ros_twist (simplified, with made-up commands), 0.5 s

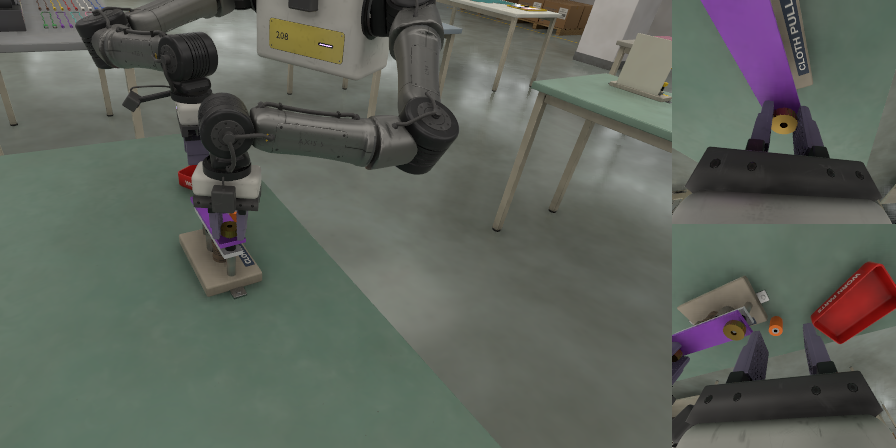R 487 18 158, 0 0 -100, -64 -76 0, 45. L 601 190 118, 0 -1 -100, -52 86 0, 27. Base. Camera 1062 594 539, -75 -36 -55, -48 87 9

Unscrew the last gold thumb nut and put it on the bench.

right_twist: {linear: {x: 0.000, y: 0.000, z: 0.000}, angular: {x: 0.00, y: 0.00, z: 0.00}}
right_gripper: {position: 0.045}
left_twist: {linear: {x: 0.000, y: 0.000, z: 0.009}, angular: {x: 0.00, y: 0.00, z: 0.62}}
left_gripper: {position: 0.000}
cmd_vel: {linear: {x: 0.000, y: 0.000}, angular: {z: 0.000}}
